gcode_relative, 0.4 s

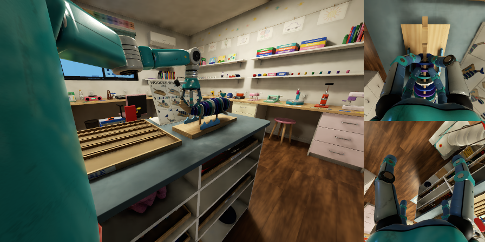R 372 -196 1179, 0 0 -100, 0 100 0, 126, tips 0 -73 123, 72 0 123, 0 72 123, -72 0 123. L 546 517 984, 2 -2 -100, -75 67 -2, 25, tips 0 19 123, 19 0 123, 0 -19 123, -19 0 123. Base. Head 52 17. Camera 135 73 1087, 59 75 -30, 78 -62 0

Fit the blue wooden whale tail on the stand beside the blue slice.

T2 G91 G1 X-0.5 Y-0.1 Z6.5 A0.0 B0.0 C0.0 S25.1
